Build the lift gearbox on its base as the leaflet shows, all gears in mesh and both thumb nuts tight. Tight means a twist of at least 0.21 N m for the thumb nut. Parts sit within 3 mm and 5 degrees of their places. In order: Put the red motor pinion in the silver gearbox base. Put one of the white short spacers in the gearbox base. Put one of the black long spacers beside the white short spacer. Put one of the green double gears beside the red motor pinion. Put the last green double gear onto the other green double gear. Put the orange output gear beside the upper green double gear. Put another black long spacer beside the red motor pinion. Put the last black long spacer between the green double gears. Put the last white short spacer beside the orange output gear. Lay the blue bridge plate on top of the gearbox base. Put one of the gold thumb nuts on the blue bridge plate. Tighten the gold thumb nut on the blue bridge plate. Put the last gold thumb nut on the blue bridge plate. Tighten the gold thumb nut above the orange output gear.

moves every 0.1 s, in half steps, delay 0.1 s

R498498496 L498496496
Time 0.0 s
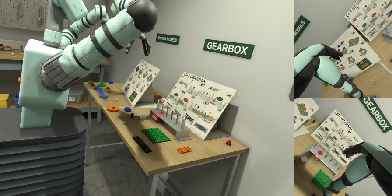C517 R493519483500600500589500546081t513490603i520589604m505590605e497485401 L455521559500600500411500454081t513510603i518411604m503410605e379511585

hold
Ri501500500
Rm501500500
Ri502500500m502500500 L499498498
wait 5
B503497500
B512489500
B523480500
B532472501
B539465501
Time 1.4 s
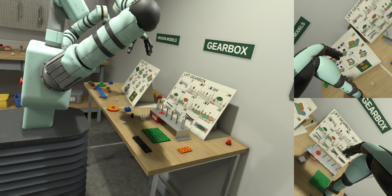C517 R498518482501600499589500546081t513490603i520589604m505590605e504485399 L460521558501600500411501454081t513510603i518411604m503410605e387511583

B542463500
B540464500
B535468500
B528476501
B517486501
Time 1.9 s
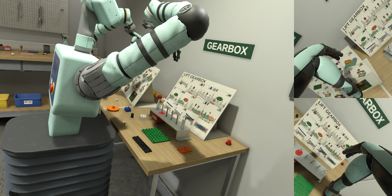C517 R530519474499600500588501547081t513490603i520589604m505590605e531485393 L492522550499600500411500454081t513510603i518411604m503410605e413511576

hold
hold
R488494503
hold
hold
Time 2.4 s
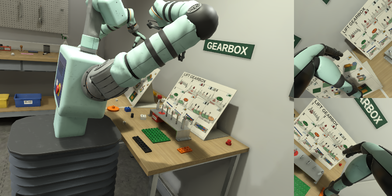C517 R532518474500600500588500547081t513490603i520589604m505590605e537485392 L494521549501600500412500453081t513510603i518411604m503410605e418511575

hold
hold
hold
hold
hold
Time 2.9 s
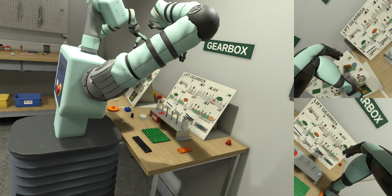C517 R534519474500600500588500547081t513490603i520589604m505590605e537485392 L496521549500600500412500453081t513510603i518411604m503410605e419511575

R516512497t500503501i500494501m500496500 L493500510500492500500
R538528496t500509501i500488501m500491500 L491504524500484500500
R555540494t500511501i500486501m500488500 L487508535500480500500
R565548492t500512500i500488500m500488500 L480508542500474500500
R568554490t500511500i500496500m500488500 L476510549500470500500
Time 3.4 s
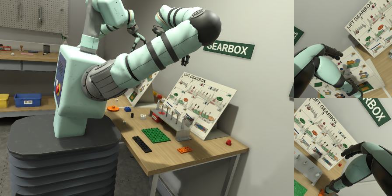C517 R541525473500600499588501547071t513497605i520578606m505582605e540489390 L493523554500600500417500445081t513510603i518411604m503410605e415511574

R573560490t500505500i500496500m500495500 L473510552503468501500
R575564490t500506500i500497500m500495500 L474510554503466501500
R576566487t500506500m500499500 L475512556500466500500
R572568484t501518499i500492500m500493499 L475512556500466500500
R569568481t500502500i500499500m500498500 L474512554503468501500
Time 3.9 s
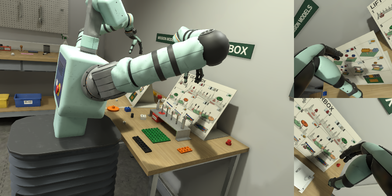C517 R561542471499600499588501547050t513508605i520570606m505571605e546501385 L487527570500600499438500422081t513510603i518411604m503410605e406511572

R567570478t500497500 L474512554503468501500
R567570478 L474510554502466499500
R569570481m500501500 L474510554500466500500
R570568485 L476512553500468500500
R575564490 L478512548503470501500
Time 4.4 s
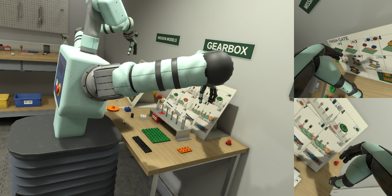C517 R581563466499600499588501547047t513510605i520569606m505569605e550513381 L480531586500600499466499406081t513510603i518411604m503410605e401512571

R578562492 L480508542503474501500
R579560494 L486504531500480500500
R580558496 L489502518500488500500
R580556500 L493500508503494501500
R577556504
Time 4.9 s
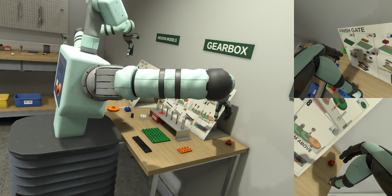C517 R603581464499600499588501547048t513509605i520569606m505569605e554525385 L476534596500600499487499401081t513510603i518411604m503410605e401512571

R569554510
R557548513
R541534512
R525522511
R511508506
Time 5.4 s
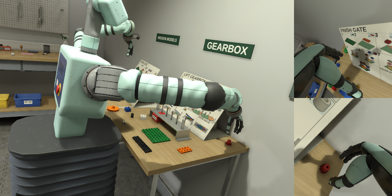C517 R620596467499600499588501547048t513509605i520569606m505569605e556536397 L476534597500600500488500401081t513510603i518411604m503410605e401512571

R503498501
hold
hold
hold
hold
L498496496
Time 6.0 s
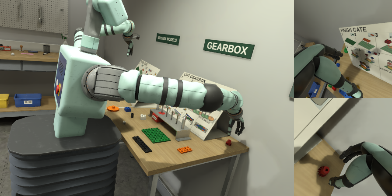C517 R622597468500600500588500547048t513509605i520569606m505569605e556538400 L476534597500600500488500401081t513510603i518411604m503410605e401512571

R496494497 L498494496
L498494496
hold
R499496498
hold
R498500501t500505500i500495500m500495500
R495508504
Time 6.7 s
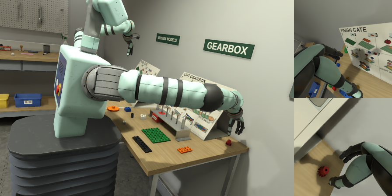C517 R622597468500600500588500547048t513509605i520569606m505569605e556538399 L476533597500600500488500401081t513510603i518411604m503410605e401512571

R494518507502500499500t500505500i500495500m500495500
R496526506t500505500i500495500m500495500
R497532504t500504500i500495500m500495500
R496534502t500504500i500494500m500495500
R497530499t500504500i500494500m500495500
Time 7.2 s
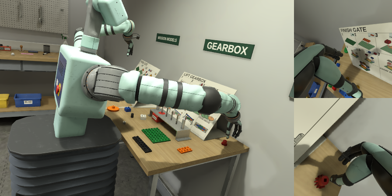C517 R622603470500600500588500547034t513515605i520562606m505562605e556541402 L476533597500600500488500401081t513510603i518411604m503410605e401512571

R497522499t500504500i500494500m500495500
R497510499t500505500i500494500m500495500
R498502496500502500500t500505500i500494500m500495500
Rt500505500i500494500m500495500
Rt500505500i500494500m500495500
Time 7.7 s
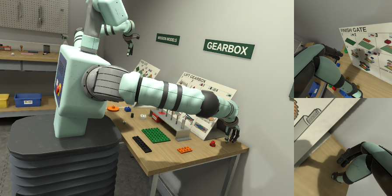C517 R622609470500600500589500546020t513521605i520553606m505555605e556545403 L476533597500600500488500401081t513510603i518411604m503410605e401512571

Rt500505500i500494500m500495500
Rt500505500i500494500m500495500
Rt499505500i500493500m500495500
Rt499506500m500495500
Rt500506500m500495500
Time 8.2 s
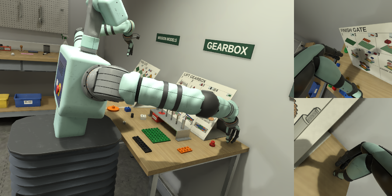C517 R622609470500600500589500546006t513528605i520545606m505548605e556545403 L476533597500600500488500401081t513510603i518411604m503410605e401512571

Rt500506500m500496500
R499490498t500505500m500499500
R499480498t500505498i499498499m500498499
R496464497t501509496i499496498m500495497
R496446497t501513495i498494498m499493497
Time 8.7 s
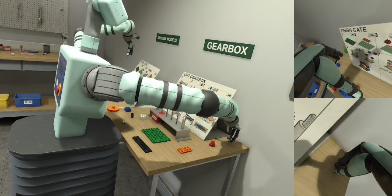C517 R622607470500600500589500546000t513534605i520542605m505543606e556544403 L476533597500600500488500401081t513510603i518411604m503410605e401512571

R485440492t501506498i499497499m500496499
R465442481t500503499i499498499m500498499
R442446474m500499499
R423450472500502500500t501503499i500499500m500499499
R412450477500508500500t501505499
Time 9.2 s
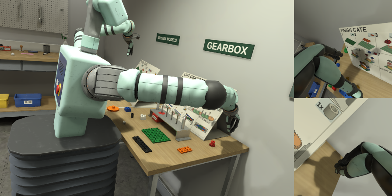C517 R614593467501600500589499546000t512534604i519540605m505541605e556533393 L476533597500600500488500401081t513510603i518411604m503410605e401512571

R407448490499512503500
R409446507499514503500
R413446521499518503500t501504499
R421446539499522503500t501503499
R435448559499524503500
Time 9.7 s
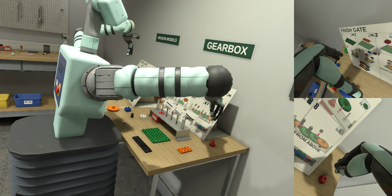C517 R590578467501600501594499535000t512535605i520541605m506542605e553521385 L475533596500600500488500401081t513510603i518411604m503410605e401512571

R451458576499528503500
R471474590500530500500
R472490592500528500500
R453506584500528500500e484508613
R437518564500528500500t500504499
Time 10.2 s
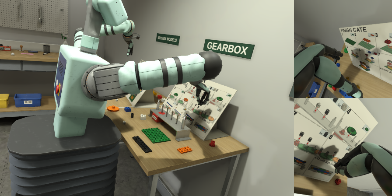C517 R578570488500600500600500509000t513535605i520541605m506542605e552514411 L476533597500600500488500401081t513510603i518411604m503410605e401512571

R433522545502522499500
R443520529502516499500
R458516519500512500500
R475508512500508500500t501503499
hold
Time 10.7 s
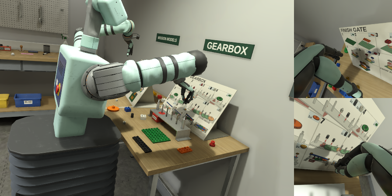C517 R563576501500600500599500489000t512535605i520541605m506542605e547516430 L475533597500600500488500401081t513510603i518411604m503410605e401512571

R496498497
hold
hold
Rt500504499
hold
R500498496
